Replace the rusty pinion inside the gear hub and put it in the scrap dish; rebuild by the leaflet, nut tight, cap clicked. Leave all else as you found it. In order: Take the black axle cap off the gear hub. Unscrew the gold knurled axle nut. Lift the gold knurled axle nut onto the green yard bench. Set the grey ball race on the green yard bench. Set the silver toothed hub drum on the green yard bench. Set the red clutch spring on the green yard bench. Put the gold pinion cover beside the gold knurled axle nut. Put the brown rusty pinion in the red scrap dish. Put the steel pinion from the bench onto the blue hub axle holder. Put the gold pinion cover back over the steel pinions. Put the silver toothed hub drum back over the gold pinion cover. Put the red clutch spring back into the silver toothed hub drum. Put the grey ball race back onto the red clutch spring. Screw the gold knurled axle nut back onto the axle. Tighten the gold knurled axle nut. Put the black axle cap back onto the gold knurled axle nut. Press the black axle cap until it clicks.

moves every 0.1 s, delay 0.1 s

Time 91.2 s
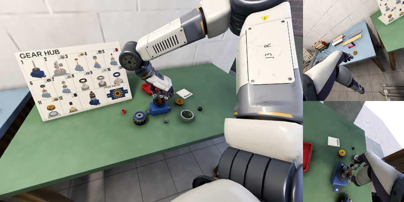C540 R508585357500600507600500502024t515527624i524566626m506566625r490540566l478539560e553503333 L348550224500600500558500418096t515512623i521394624m504394625r487393622l472396602e382558148 E464541

R500500500
hold
hold
R500504500
R499508500e495499500
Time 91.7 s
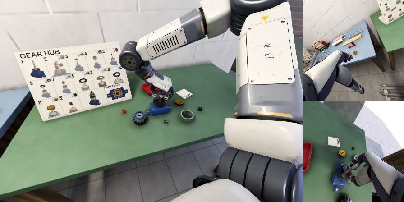C540 R508585357500600507600500502024t515527624i524566626m506566625r490540566l478539560e553503333 L348550224500600500558500418096t515512623i521394624m504394625r487393622l472396602e382558148 E464541

R499510501e494500501
R499508502499500500500t500506500i500493500m500495500
R500506501
Rt500506500i500493500m500495500
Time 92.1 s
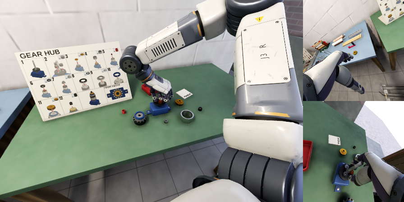C540 R508588357500600506600500502018t515530625i524563626m506564626r490540566l478539560e551503334 L348550224500600500558500418096t515512623i521394624m504394625r487393622l472396602e382558148 E464541

R500501500t500505500i500493500m500494500
Rt499500500i500493500m500495500
Rt500499499i500493499m500494499
Rt501509498i499495498m500496498r500500499l500500499
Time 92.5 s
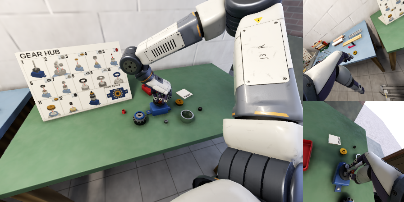C540 R508589357500600506600500502010t515532625i524556627m506559626r490540566l478539560e551504334 L348550224500600500558500418096t515512623i521394624m504394625r487393622l472396602e382558148 E464541

Rt502518494i498493496m500494496r500500497l501500497
Rt503525491i497491495m499492495
Rt502523491m499491495r500500497l501501497
Ri498489496m499490495r500500497l501500497
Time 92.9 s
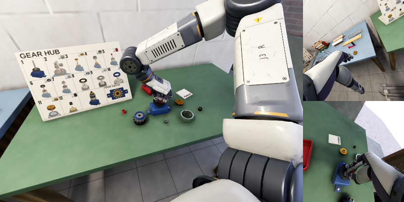C540 R508589357500600506600500502006t516535624i524555625m506558625r490540564l479539557e551504334 L348550224500600500558500418096t515512623i521394624m504394625r487393622l472396602e382558148 E464541

Rr500500497l501500498
Rr500500497l500500498
R500499500
R500497500t501521492r500501497l500500498
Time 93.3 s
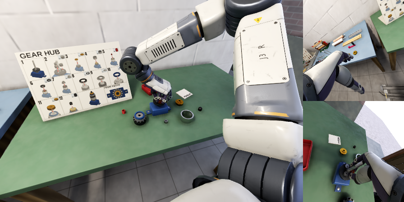C540 R508589357500600506600500502006t516535624i525555626m506558625r490540560l479540554e551504334 L348550224500600500558500418096t515512623i521394624m504394625r487393622l472396602e382558148 E464541

R500495500
R501493499501500500500r500501498l500501498
R501491499
R500490498
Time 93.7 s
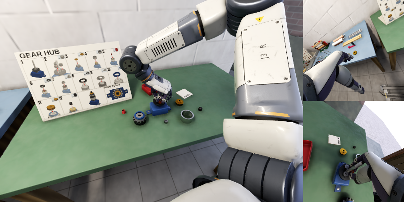C540 R508588357500600507600500502004t516536624i524554625m506558625r490541557l478540552e551503334 L349550224500600500558500418096t515512623i521394624m504394625r487393622l472396602e382558148 E464541

R500493499r500501499l500501499
Rt502511496i498492497m500495499
R500499501m500496499r499501499
Rt500496503i500502501m501500503r500499510l501498509
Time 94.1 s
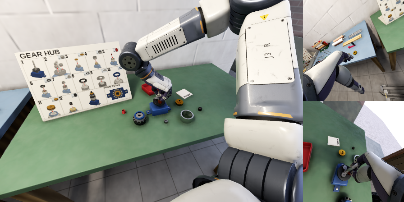C540 R508585357500600507600500502000t515545621i524551625m506552623r490542556l478541551e552502333 L348550224500600500558500418096t515512623i521394624m504394625r487393622l472396602e382558148 E464541

Rt500497503m501499502
hold
Ri500501500r500500502
Rt500496500i500504500m500504500
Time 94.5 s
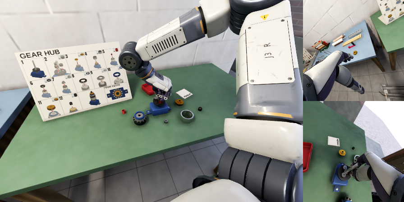C540 R508585357500600507600500502000t515542624i524553626m507552625r490541566l479539560e552502333 L348550224500600500558500418096t515512623i521394624m504394625r487393622l472396602e382558148 E464541

Rt499489500i500510500m500511500
Rt499486500i500512500m500514500
hold
Rt500494500
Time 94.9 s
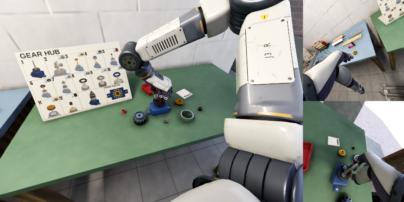C540 R508585357500600507600500502017t515531624i524564625m507564625r490540566l479539560e552502333 L348550224500600500558500418096t515512623i521394624m504394625r487393622l472396602e382558148 E464541

hold
hold
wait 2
R500504500
R500507500
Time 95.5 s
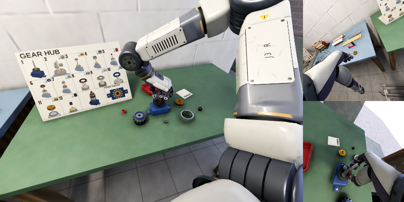C540 R508585357500600507600500502024t515527624i524566626m507566625r490540566l479539560e552502333 L348550224500600500558500418096t515512623i521394624m504394625r487393622l472396602e382558148 E464541

R500509501
R500509501t500505500i500494500m500495500
R500506501499499501500
Rt500505500i500494500m500495500
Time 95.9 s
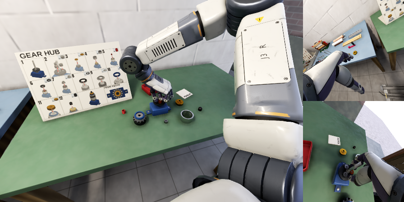C540 R508589357500600507600500502019t515530624i524563626m507564625r490540566l479539560e551504334 L348550224500600500558500418096t515512623i521394624m504394625r487393622l472396602e382558148 E464541

R500500500t500504500i500494500m500495500
Rt500499500i500494500m500495500
Rt500499500i499494500m500494500
Ri499495500m499499500
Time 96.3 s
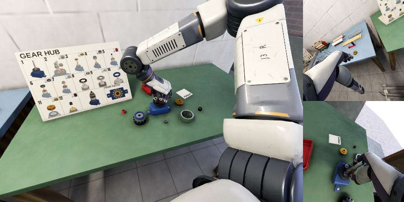C540 R508589357499600506600500503011t515532625i524556626m507559626r490540566l479539560e552504334 L348550224500600500558500418096t515512623i521394624m504394625r487393622l472396602e382558148 E464541

Rt501513497i498494498m499494497r500500499l500500499
Rt503525491i498490495m499490494r500500497l500500497
Rt503525491i498489494m499489494
Rt502521492i498490495m499490495r500500497l501500497
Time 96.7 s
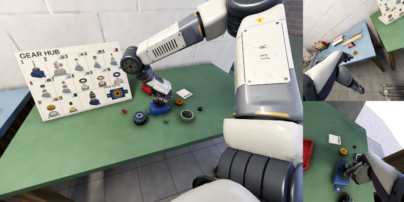C540 R508589357499600506600501503006t515534624i524554626m506557625r490540564l479539558e552504334 L348550224500600500558500418096t515512623i521394624m504394625r487393622l472396602e382558148 E464541

R500500500r500500497l501501498
Rt501521491i496489495m500489494l501501498
Rt501522491i497488495r500500497l500500498
Rl500500498
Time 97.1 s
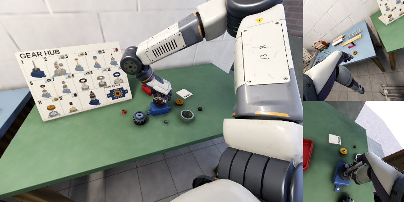C540 R508589357499600506600501503006t516535624i524555625m505557625r490540561l479540555e552504334 L348550224500600500558500418096t515512623i521394624m504394625r487393622l472396602e382558148 E464541

Rt501519493i498489496m500490495r500500497l500500498
R500499500t501521492i497489495m500489494l500500498
R500498500t501524491i496487495m500488494r499501498l500501498
Rt501526489i496486494m499486493
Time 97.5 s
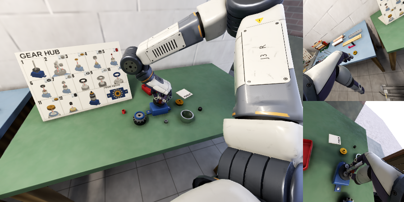C540 R508589357499600506600500503006t516535624i525554625m506557625r491540558l479540553e552504334 L348550224500600500558500418096t515512623i521394624m504394625r487393622l472396602e382558148 E464541

R500497500501500500500t502528487i496485493r500501499l500501499
R500496499m499485492r500501499l500501499
R500495499
R500494499
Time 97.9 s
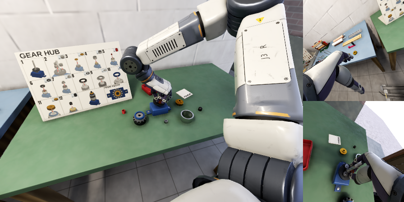C540 R508589357500600506600500503005t516535624i525554625m506557625r490542557l478542551e552504334 L348550224500600500558500418096t515512623i521394624m504394625r487393622l472396602e382558148 E464541

R500500500r500502499
hold
R500502500
hold
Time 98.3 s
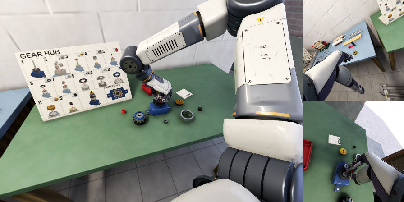C540 R508588357499600507600500503005t515535624i525554625m507557625r490543556l478542551e552504334 L348550224500600500558500418096t515512623i521394624m504394625r487393622l472396602e382558148 E464541

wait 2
R500501500t501526489i495487494m498487493
R500500500t501524490i495488494
R500499500t501523491i496488495m498488494
R500498500t502522492
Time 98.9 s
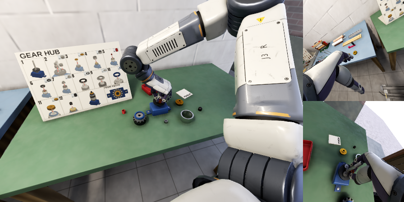C540 R508588357499600507600500503005t515535624i523554625m506557625r490543556l478542551e552504334 L348550224500600500558500418096t515512623i521394624m504394625r487393622l472396602e382558148 E464541

R500497499t501521492i498488495
R500496499
R500494499
R500493500i497489495m501489494
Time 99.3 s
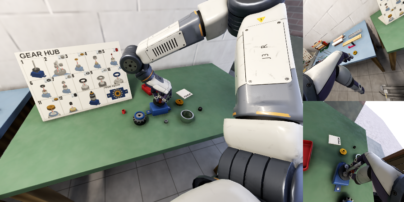C540 R508588357499600507600500503005t515535624i524554625m505557625r490543556l478542551e552504334 L348550224500600500558500418096t515512623i521394624m504394625r487393622l472396602e382558148 E464541

R500493499t501520492
R500494499
R500495499
hold
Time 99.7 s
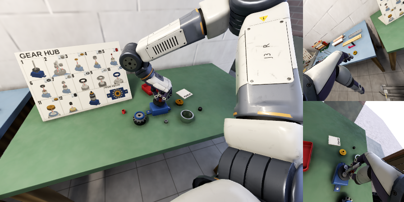C540 R508586357499600507600500503006t514535624i524554625m507558626r490543556l478542551e553503333 L348550224500600500558500418096t515512623i521394624m504394625r487393622l472396602e382558148 E464541

Rt502517494i498492497m499489495
Rt502514496i498494498m499491496
hold
R500499500t502512496i498495498m499493497
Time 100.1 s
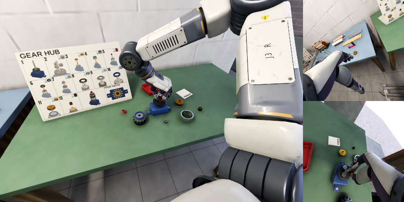C540 R508585357499600507600500503006t513535624i524553625m507558626r490543556l478542551e553503333 L348550224500600500558500418096t515512623i521394624m504394625r487393622l472396602e382558148 E464541

R500492500t502510496i499496498m499494497
R500483500t502508498i499497499m500495498
R500471500t502506498i499498499m500496498e505489489
R500462500e506486487
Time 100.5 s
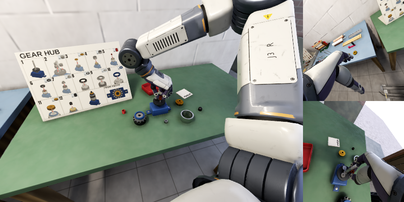C540 R508582357499600507600500503007t514534624i524554625m506558626r490543556l478542551e554502332 L348550224500600500558500418096t515512623i521394624m504394625r487393622l472396602e382558148 E464541

R500457500t501505498m500497498r500499501l500499501e506485486
R500458501t500505499r500499502
R499467508500498500500i499498499m500497499l501499502
R497479518500496500500r500500502
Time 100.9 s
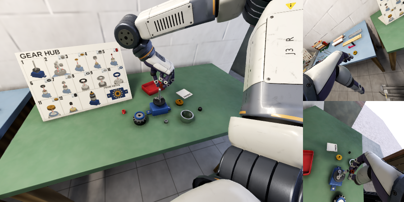C540 R508566357499600507600501503008t514534624i523555625m507558625r490542557l478541552e556496327 L348550224500600500558500418096t515512623i521394624m504394625r487393622l472396602e382558148 E464541

R495501531500493500500t501505499
R494520541500491499500t501504499i500498500r500499501l500500501
R494530546500489499500
R494531548501489500500t500505499m500496498e491526522
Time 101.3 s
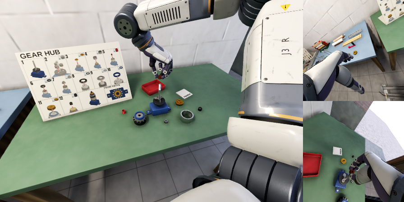C540 R506564368499600506599500511008t514533624i523555625m507559626r490542559l479541553e554498329 L348550224500600500558500418096t515512623i521394624m504394625r487393622l472396602e382558148 E464541

R494530547501489501500i499497499m500495498e494532524
R494531546501488501500t500506498e495535524
R494531546501486500500m499496498r499501499l500500499e496536522
R493532546501485500500m499497499e496537520
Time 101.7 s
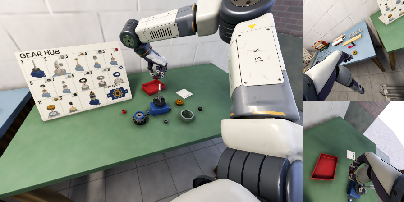C540 R504576387498600506596501527008t514533624i524554625m507558625r490541559l478541554e550510338 L348550224500600500558500418096t515512623i521394624m504394625r487393622l472396602e382558148 E464541

R494534540501488500500e495536518
R496536532501493500500m500496498e494536516
R497540523
R498542516501499501500
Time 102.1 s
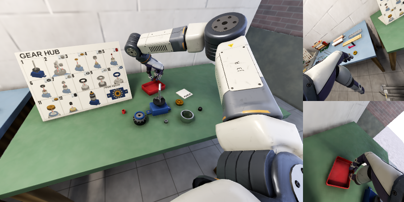C540 R501589403498600505591500542008t514534624i523554625m506558626r490542558l478541553e548525346 L348550224500600500558500418096t515512623i521394624m504394625r487393622l472396602e382558148 E464541

R498535508
R499524503t501505499i500498499m500497499e500518505
R500513500t500502500i500499500m500499500e503513503
R501507500t500499500i500501500m500501500e502508502
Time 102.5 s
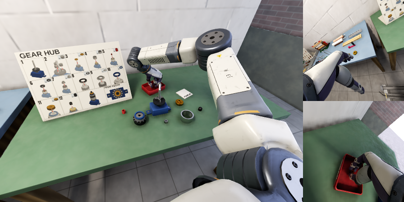C540 R501603408497600506590500543008t514533624i524554625m506558625r490542558l478541553e546534349 L348550224500600500558500418096t515512623i521394624m504394625r487393622l472396602e382558148 E464541

R500503500t500497500i500503500m500503500
Rt500495500i500505500m500505500
Rt501494500i500511500m500507500r500498503l500500502
Rt501498500i500508500m500507500r500498504l500500503
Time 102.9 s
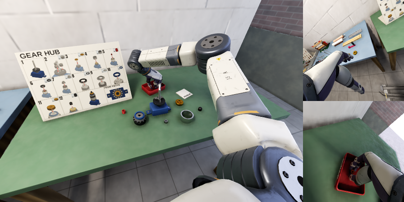C540 R501605408497600506590500543013t514530624i524557625m506560625r490542558l478541553e546536349 L348550224500600500558500418096t515512623i521394624m504394625r487393622l472396602e382558148 E464541

Rm500506500r500499502l500499503
R500496500t500499500i500503500m500507500r500500502l500500503
R500488500m501506501r500500502
R500475500m500501501l501500502
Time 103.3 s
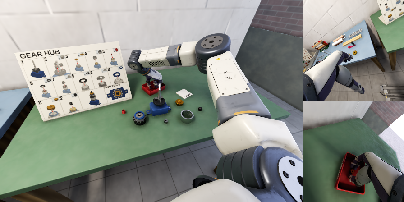C540 R501605408497600506590500543024t515528624i524566625m506568625r490541562l478540556e546536349 L348550224500600500558500418096t515512623i521394624m504394625r487393622l472396602e382558148 E464541

R500460500m500498500r500500502
R500450497m500497500r500500502e504478493
R502447492m500498500r500500502l500499501e506476492
R504450482r500500502e512477491
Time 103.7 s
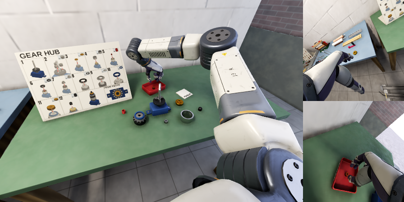C540 R501590407496600506590501543027t515526624i524567625m506569625r490540564l478540558e548530348 L348550224500600500558500418096t515512623i521394624m504394625r487393622l472396602e382558148 E464541

R506457471500499500500e519479490
R508466461500497500500l501500501
R510475454500496500500
R511482449499495500500
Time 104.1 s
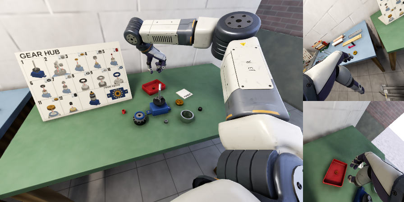C540 R503573397496600507590500545026t515526624i524567625m506568625r490540566l478539559e555521344 L348550224500600500558500418096t515512623i521394624m504394625r487393622l472396602e382558148 E464541

R512485448499495499500e527488486
R512486448499496499500e524483484
R511487447499496500500e521481482
R511487446499496500500e520483482
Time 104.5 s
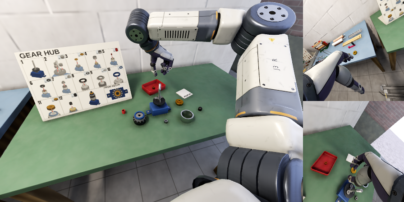C540 R508565376496600507586500550026t515526624i524567625m506568625r490540566l479539560e567516338 L348550224500600500558500418096t515512623i521394624m504394625r487393622l472396602e382558148 E464541

R511488446499496500500e518485482
R511495448499496500500e516490485
R511507450499496500500e513496490
R509524459499497500500
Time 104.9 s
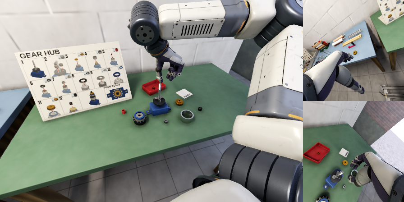C540 R512561354496600507583500555026t515526624i524567625m506568625r490540566l479539560e574510331 L348550224500600500558500418096t515512623i521394624m504394625r487393622l472396602e382558148 E464541

R505540474
R502552487
R500556496
R500555499e488515514
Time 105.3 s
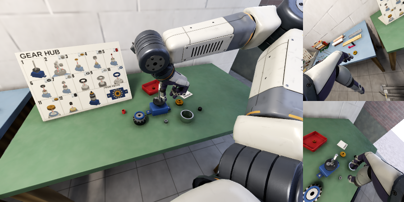C540 R514575342496600506582500558026t515526624i524567625m506568625r490540566l479539560e576514333 L348550224500600500558500418096t515512623i521394624m504394625r487393622l472396602e382558148 E464541

R500554499e487519516
R500545499e488518514
R500532500e491515510
R500518500
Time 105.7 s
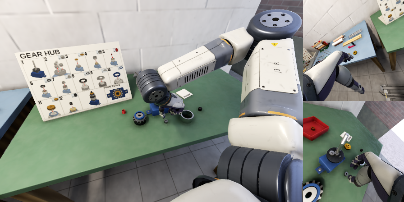C540 R515597342496600505582500558026t515526624i524567625m506568625r490540566l479539560e571521339 L348550224500600500558500418096t515512623i521394624m504394625r487393622l472396602e382558148 E464541

R500508500
hold
hold
hold
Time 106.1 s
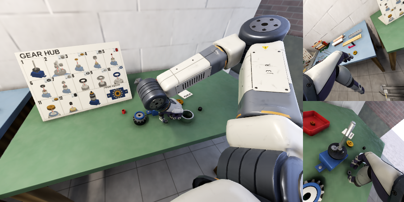C540 R515601342495600505582501558026t515526624i524567625m506568625r490540566l479539560e569523340 L348550224500600500558500418096t515512623i521394624m504394625r487393622l472396602e382558148 E464541

hold
R499504500
R498508500
R498510501
R499510500t500505500i500495500m500495500
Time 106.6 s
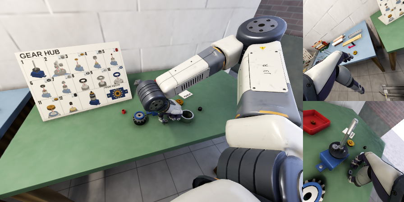C540 R514603342495600506582500558026t515526624i524567625m506568625r490540566l479539560e568524341 L348550224500600500558500418096t515512623i521394624m504394625r487393622l472396602e382558148 E464541

R500507500
R500504500i500495500m500495500
Rt500504500i500495500m500495500
Rt500504500i500495500m500495500
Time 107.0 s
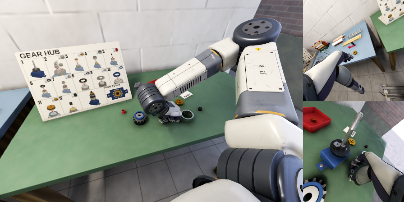C540 R514606342495600506582500558016t515531624i524562625m506562625r490540566l479539560e567525342 L348550224500600500558500418096t515512623i521394624m504394625r487393622l472396602e382558148 E464541

Rt500504500i500495500m500495500
Rt500502500i500495500m500497500
Rt500499500i500494500m500500499
Rt501504499i499499499m500498499
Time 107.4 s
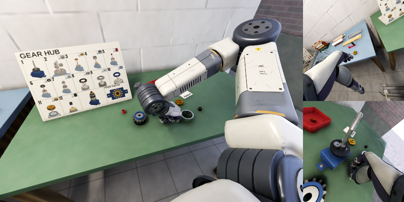C540 R514606342496600506582500558010t515533625i524556626m506559626r490540566l479539560e567525342 L348550224500600500558500418096t515512623i521394624m504394625r487393622l472396602e382558148 E464541

Rt501510497i499499498m500496498r500500498l500500498
Rt501511497i499499499r500500497
Ri499497499l501500497
R500496500t500507498r500500497
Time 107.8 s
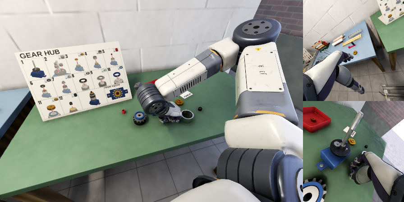C540 R514606342495600505582501558008t515535624i524557625m506559625r490540564l479539558e567525342 L348550224500600500558500418096t515512623i521394624m504394625r487393622l472396602e382558148 E464541

R500489500t500506499r500500497l501501498
R500476501r500500497l500500498
R499461503i500498499r500500497l500500498
R497452507500508499500t500506498r500501498l500501498e505479489
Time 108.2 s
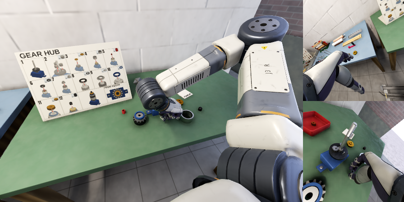C540 R514599342495600505582501558008t515534625i523556625m506559625r490540561l479540555e569524341 L348550224500600500558500418096t515512623i521394624m504394625r487393622l472396602e382558148 E464541

R495452512500524499500r500501498e492476492
R491453518500536499500t500507498l500501499e481471492
R488454523500541499500r500501499e469452481
R489462525500534500500r500501499e467448475
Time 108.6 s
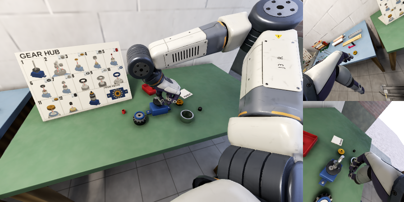C540 R511580348498600506597500525008t515534624i524557625m506559625r490541559l478541553e567514337 L348550224500600500558500418096t515512623i521394624m504394625r487393622l472396602e382558148 E464541

R490475524501518500500e476467483
R493500518t500506498
R497529510
R500541504e492510510
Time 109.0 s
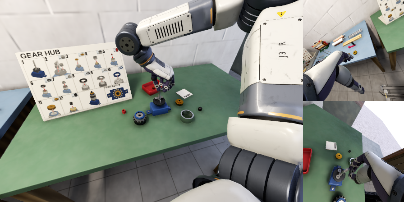C540 R508573356500600507600500502008t515534624i524557625m506559625r490542558l478541553e557501331 L348550224500600500558500418096t515512623i521394624m504394625r487393622l472396602e382558149 E464541

R501533500e491502504
R500518499e492497499
Re496497499
hold
